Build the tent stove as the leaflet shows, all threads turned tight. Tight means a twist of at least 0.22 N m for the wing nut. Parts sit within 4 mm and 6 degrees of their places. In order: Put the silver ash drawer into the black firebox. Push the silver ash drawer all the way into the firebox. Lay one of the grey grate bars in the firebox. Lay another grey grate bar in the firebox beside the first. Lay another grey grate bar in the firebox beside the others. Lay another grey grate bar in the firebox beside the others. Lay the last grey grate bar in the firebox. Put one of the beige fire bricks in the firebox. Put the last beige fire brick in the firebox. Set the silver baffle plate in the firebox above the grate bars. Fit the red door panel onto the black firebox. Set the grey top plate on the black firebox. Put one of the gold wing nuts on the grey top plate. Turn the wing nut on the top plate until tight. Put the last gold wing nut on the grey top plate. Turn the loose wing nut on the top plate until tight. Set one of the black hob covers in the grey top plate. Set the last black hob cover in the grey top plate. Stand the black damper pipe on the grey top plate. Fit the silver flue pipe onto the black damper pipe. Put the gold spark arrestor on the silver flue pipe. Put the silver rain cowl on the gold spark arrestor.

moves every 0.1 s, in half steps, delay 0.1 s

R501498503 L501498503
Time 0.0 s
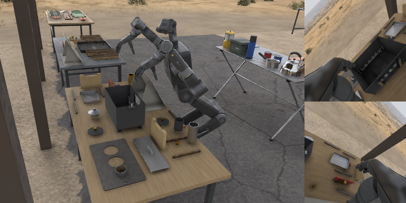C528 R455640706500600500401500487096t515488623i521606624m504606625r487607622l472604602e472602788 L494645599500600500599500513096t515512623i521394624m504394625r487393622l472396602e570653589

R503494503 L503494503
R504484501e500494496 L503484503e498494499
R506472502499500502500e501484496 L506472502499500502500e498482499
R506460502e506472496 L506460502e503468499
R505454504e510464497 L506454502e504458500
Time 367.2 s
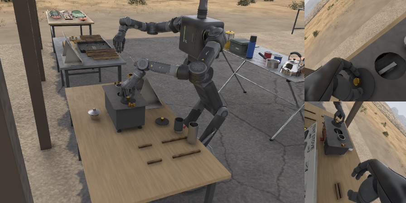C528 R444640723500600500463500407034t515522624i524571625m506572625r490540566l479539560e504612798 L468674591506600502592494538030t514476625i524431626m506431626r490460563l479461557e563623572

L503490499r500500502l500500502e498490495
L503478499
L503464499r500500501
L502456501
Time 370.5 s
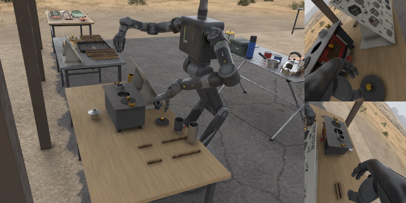C528 R444640723500600500463500407034t515522624i524571625m506572625r490540566l479539560e504612798 L522703608500600500583500444034t515478625i524429626m506429625r490459566l478461559e602620560

hold
L502502501
hold
hold
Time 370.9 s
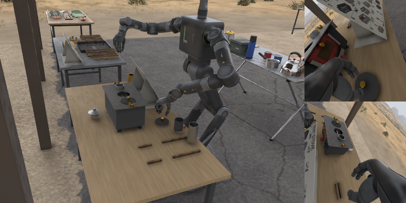C528 R444640723500600500463500407034t515522624i524571625m506572625r490540566l479539560e504612798 L524708608500600499579500439034t515478625i524429626m506429625r490459566l478461559e602622561

L498512499e491500501
L498528499501500498500
L496540499
L498540499
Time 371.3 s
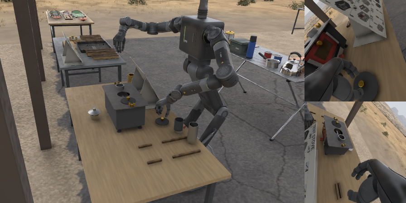C528 R444640723500600500463500407034t515522624i524571625m506572625r490540566l479539560e504612798 L523711608500600500579499439034t515478625i524429626m506429625r490459566l478461559e600622561

L500536500
L502528501
L500514500
hold
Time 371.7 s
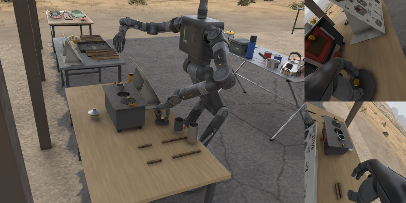C528 R444640723500600500463500407034t515522624i524571625m506572625r490540566l479539560e504612798 L523718608501600500579499439034t515478625i524429626m506429625r490459566l478461559e598626563

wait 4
L500498500
hold
hold
Lt500494500i500506500m500504500
hold
L500500500t500494500i500506500m500505500
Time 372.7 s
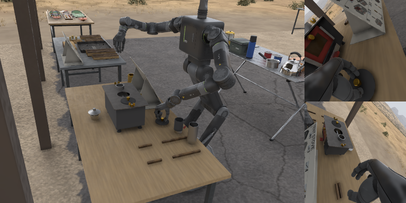C528 R444640723500600500463500407034t515522624i524571625m506572625r490540566l479539560e504612798 L523718608501600500579499439028t515475625i524432626m506431625r490459566l478461559e598626563

Lt500495500i500506500m500505500
Lt500495500i500506500m500505500
Lt500498500i500506500m500505500
Lt500501499i500506499m500505500
